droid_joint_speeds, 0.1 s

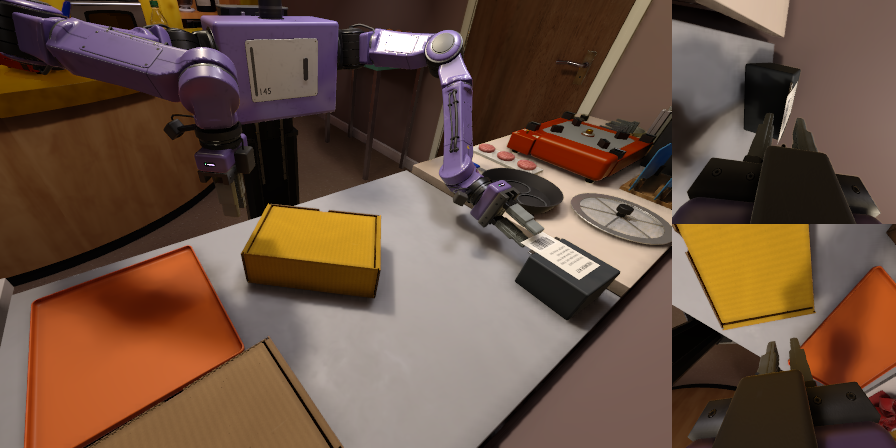R joints 117 56 63 106 -47 -98 22, 493 -252 144, 0 0 -100, 80 -59 0, 19. L joints 99 31 37 76 -25 48 41, 764 278 79, 98 2 -21, 21 0 98, 30. Torso joints 706. Base. Camera 981 -323 467, -68 40 -62, 49 87 4

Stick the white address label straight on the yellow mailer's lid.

[0.00, 0.00, 0.00, -0.01, 0.00, 0.00, -0.01, 0.80, -0.06, -0.06, 0.02, -0.12, 0.02, -0.06, 0.03, 0.68, 0.000, 0.000, 0.000, 0.00]
